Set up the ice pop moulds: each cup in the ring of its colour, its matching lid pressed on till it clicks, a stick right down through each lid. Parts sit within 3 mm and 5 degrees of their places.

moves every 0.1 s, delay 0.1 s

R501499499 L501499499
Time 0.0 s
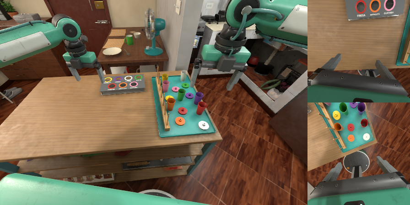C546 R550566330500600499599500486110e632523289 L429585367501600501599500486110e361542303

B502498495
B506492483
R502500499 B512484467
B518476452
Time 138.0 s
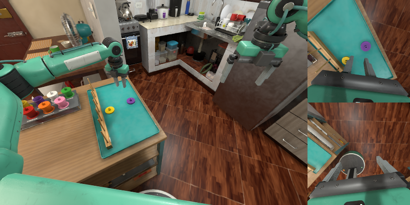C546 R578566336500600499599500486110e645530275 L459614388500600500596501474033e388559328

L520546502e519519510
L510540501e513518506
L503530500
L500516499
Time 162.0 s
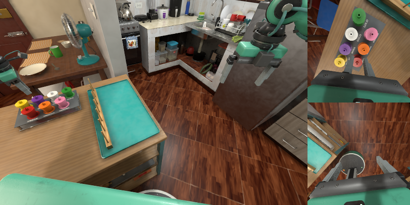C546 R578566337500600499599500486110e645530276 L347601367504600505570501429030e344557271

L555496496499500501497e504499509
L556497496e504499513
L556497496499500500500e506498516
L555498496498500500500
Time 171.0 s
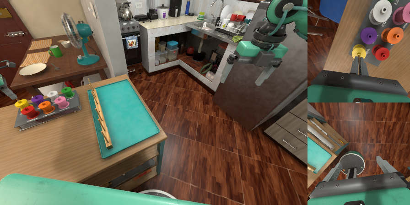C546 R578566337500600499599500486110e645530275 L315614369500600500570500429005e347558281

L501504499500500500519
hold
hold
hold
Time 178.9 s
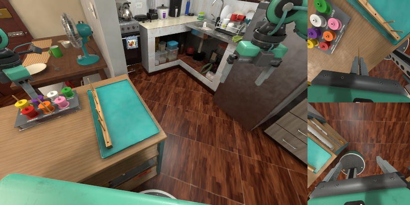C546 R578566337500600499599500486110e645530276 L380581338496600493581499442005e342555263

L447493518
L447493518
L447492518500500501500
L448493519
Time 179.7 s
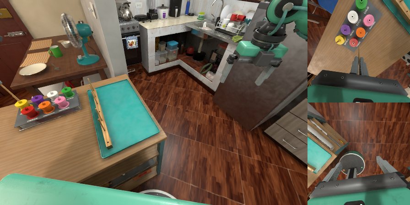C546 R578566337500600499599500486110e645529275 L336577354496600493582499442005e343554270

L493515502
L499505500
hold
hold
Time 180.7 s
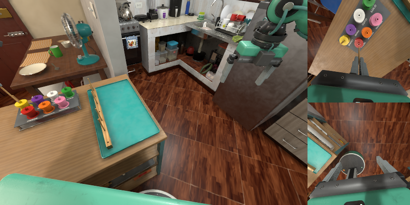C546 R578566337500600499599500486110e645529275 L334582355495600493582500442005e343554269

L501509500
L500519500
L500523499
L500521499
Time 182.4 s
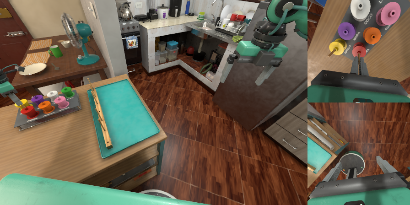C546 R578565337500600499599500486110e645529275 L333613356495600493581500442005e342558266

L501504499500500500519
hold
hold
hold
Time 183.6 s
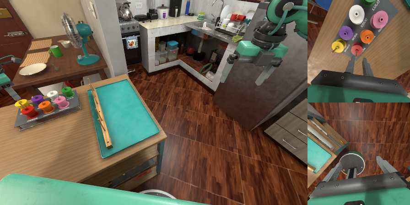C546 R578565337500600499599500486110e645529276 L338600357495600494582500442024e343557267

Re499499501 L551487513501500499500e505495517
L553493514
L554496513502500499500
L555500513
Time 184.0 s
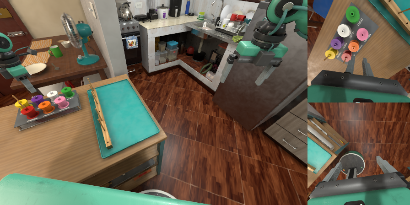C546 R578566337500600499599500486110e645529275 L360595363496600495582500442024e344555273

L554502513501500499500
L553503514501500499500
L553503514502500498500
L554504513502500498503e514499528
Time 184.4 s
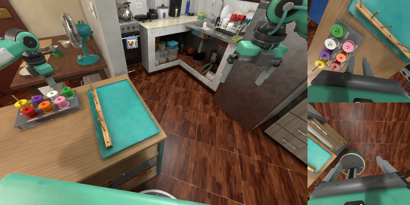C546 R578566337500600499599500486110e645529275 L385597369498600498582501442024e349555285

L554504513e516498530
L554504513502500499500e518498531
L551509513
L546514512
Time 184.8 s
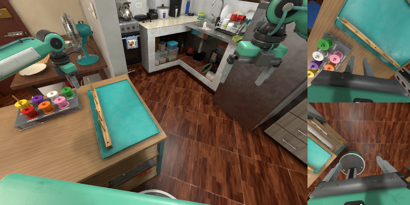C546 R578566337500600499599500486110e645529275 L407599375499600499582500442027e356555298

L532520507501500499500
L516522503
L504514500
L501504499
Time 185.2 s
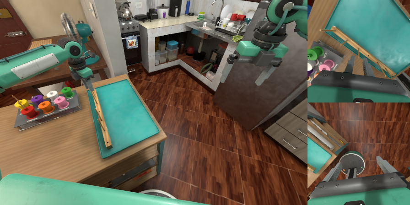C546 R578566336500600499599500486110e645529275 L416607377500600500582500442027e359557302

hold
hold
L500508499
L499517499
L499521499
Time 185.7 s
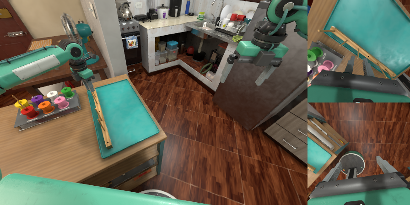C546 R578566337500600499599500486110e645529275 L416610377500600500582500442027e359559302

L499518499
L500511499
hold
hold
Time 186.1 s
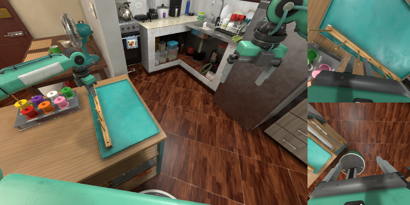C546 R578566336500600499599500486110e645529275 L416617377500600500582500442027e359561302

L500499499500500500473
L500499499
hold
L501498499
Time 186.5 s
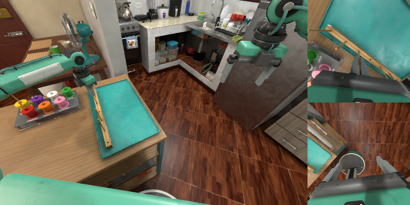C546 R578566336500600499599500486110e645529275 L416617377500600500582500442005e359561302

hold
hold
L500499499
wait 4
L500499498
hold
hold
L500499499
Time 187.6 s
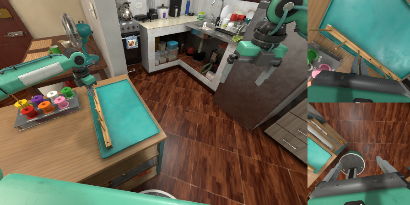C546 R578566336500600499599500486110e645529275 L416617377500600500582500442005e359561302

hold
L500497499
L500487499e501493502
L500474499
L497459498
L491451498
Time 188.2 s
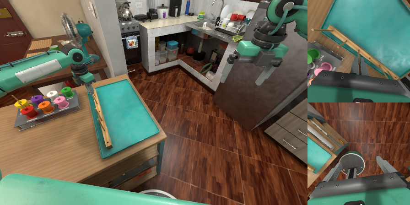C546 R578565336500600499599500486110e645529275 L416609377500600500582500442005e359557302

L476454498
L461462499
L451472499
L448479498e490493484
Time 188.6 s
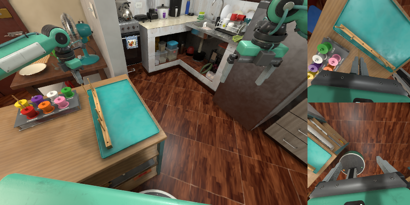C546 R578565336500600499599500486110e645529275 L406593377500600500582500442005e357554298

L447483498
L447484498
L446487498
L445488499
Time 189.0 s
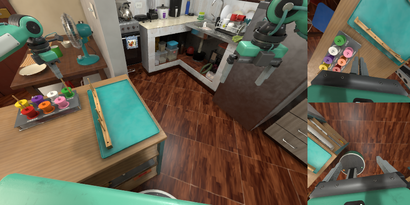C546 R578566337500600499599500486110e645529275 L383586377500600500582500442005e352552291

L445489499
L446489498
L446489498e500495499
L446489499500500500500e502493502
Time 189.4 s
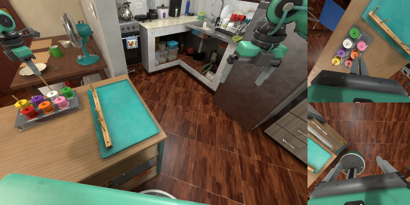C546 R578566337500600499599500486110e645529275 L357581377500600500582500442005e350551287

L446491499e504495505
L449496499e505496507
L464509499e503500505
L482517500
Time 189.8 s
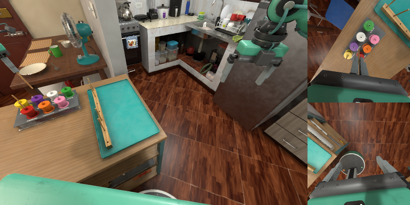C546 R578565337500600499599500486110e645529275 L334578377501600500582499442005e351549289

L494514499
hold
hold
L501498499501500500500
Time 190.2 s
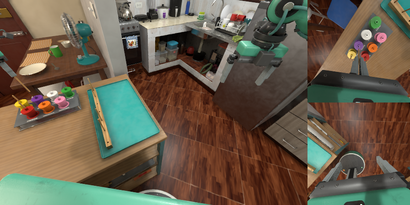C546 R578566337500600499599500486110e645529275 L332584377500600500582500442005e351551288

hold
hold
hold
hold
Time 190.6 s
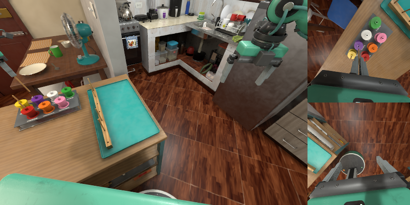C546 R578565337500600499599500486110e645529275 L331584377500600500582500442005e351551288

L502498499
hold
L502498499
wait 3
L501507500
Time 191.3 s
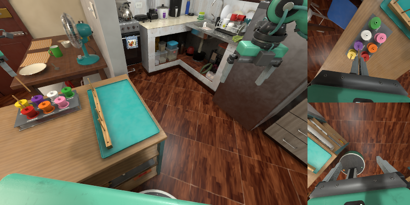C546 R578565337500600499599500486110e645529275 L332584377500600500582500442005e351551288

L500516500
L499520500
L500518499
L501515499
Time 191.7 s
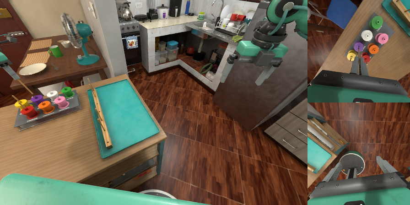C546 R578565337500600499599500486110e645529275 L331591378500600500582500442005e350553287

L501511499
L501506499
hold
hold
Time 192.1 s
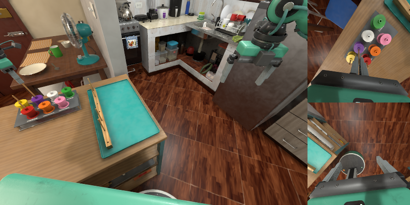C546 R578565337500600499599500486110e645529275 L332595378500600500582500442005e350554287

hold
L501514499
L501531499
L500539499
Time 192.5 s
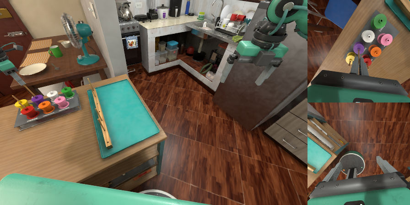C546 R578566337500600499599500486110e645529275 L331599378500600500582500442005e350555287

L500536500
L501527499
L502515499
L501507499
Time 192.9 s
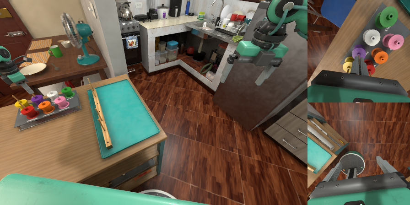C546 R578565337500600499599500486110e645529275 L332614378500600500582500442005e350559286

L501503499500500500519
L501501499
hold
hold
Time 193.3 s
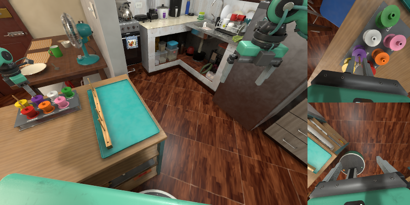C546 R578565337500600499599500486110e645529275 L332615378500600500582500442024e350559286

hold
hold
L501487498
L502475498e500492501
L508462495e500489499
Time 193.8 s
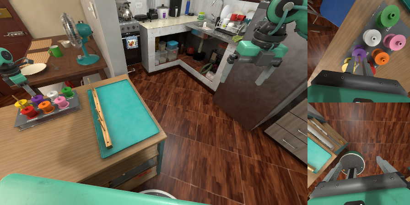C546 R578565337500600499599500486110e645529275 L332614378500600500582500442024e350559286

L516456492e498490495
L529463486e495494488
L541475482e493498484
L548486479e493500482
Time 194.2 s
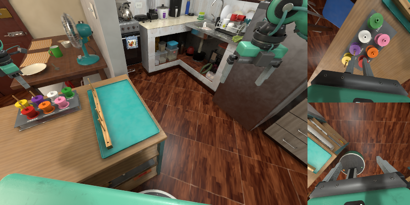C546 R578566337500600499599500486110e645529275 L341597374500600501582500442024e347555280

L549492478e494500485
L550496477e496500487
L551498477
L552501477500500500500
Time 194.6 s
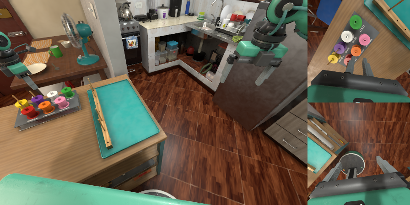C546 R578566337500600499599500486110e645529275 L358595366500600501582501442024e345555274

L552502477
L551503478
L551503478
L551503478
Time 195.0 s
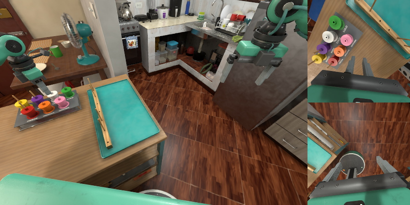C546 R578565337500600499599500486110e645529275 L382595356499600501582501442024e344556271

L551503478
L552503478
L552503477
Re499499501 L551503477e507496519
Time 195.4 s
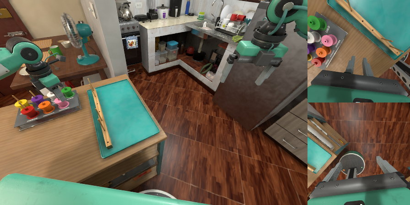C546 R578565337500600499599500486110e645529275 L403597347500600501582501442024e345556275

Re499503503 L551503478499500500503
L551503478
L551505478
L549508479
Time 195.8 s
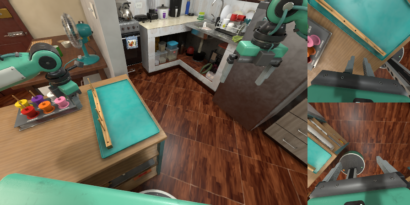C546 R578566337500600499599500486110e645530276 L424599337499600500582501442027e349555286

L545512480
L531519486
L515522493
L504514497501500499500
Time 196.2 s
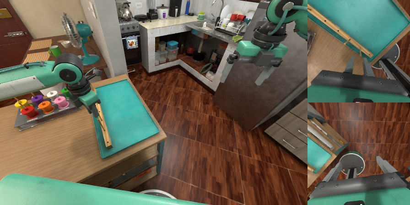C546 R578566337500600499599500486110e645530276 L439604330499600500582500442027e354556294

hold
L500500499
hold
L500501500
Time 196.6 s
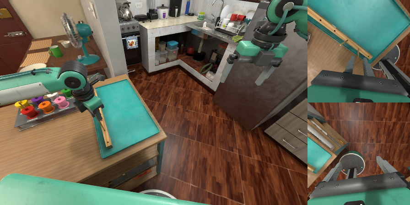C546 R578566337500600499599500486110e645530276 L440608330500600501582500442027e354557294

L500508499
L499516499e501501501
L499520499
L500518500500500500500
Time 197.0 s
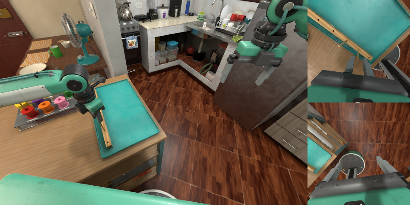C546 R578565337500600499599500486110e645530276 L440612330500600500582500442027e354558294

L500511499
L500503499
hold
L500499499500500500473
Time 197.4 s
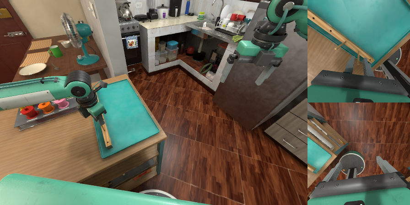C546 R578565337500600499599500486110e645530276 L440617330500600500582500442027e354559294

hold
hold
hold
hold
